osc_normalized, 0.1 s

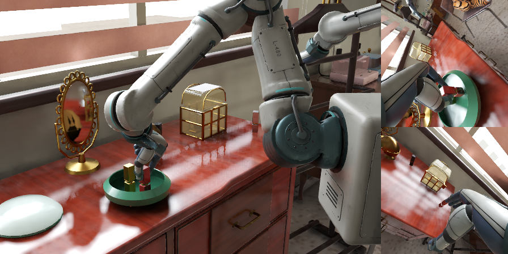R 539 85 175, -1 -1 -100, 76 65 -1, 93, tips 15 -10 122, 21 103 119, 4 105 123, -13 105 119, -28 101 98. L 233 499 70, 19 28 -94, -82 57 0, 2, tips 16 -28 122, 17 -58 122, 7 -32 70, -8 -29 64, -17 -31 56. Camera -671 431 508, 94 -4 -34, -4 -100 1

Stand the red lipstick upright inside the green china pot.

[0.000, 0.000, 0.000, 0.000, 0.000, 0.000, -1.00, 0.000, 0.000, 0.000, 0.000, 0.000, 0.000, 0.000, 0.000, 0.000, 0.000, 0.000, 0.000, 0.000, 0.000, 0.000, 0.001, -0.001, -0.018, 0.000, 0.000, 0.000, 1.00, 0.000, 0.000, 0.000, 0.000, 0.000, 0.000, 0.000, 0.000, 0.000, 0.000, 0.000, 0.000, 0.000, 0.000, 0.000]
